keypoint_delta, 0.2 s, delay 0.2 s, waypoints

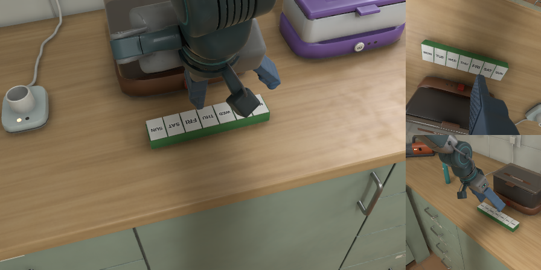R -20 409 415, -10 91 39, -97 0 -26, 90. Camera 547, -3 77 64, 100 5 0

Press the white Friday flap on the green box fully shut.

R500499499500500499500500499
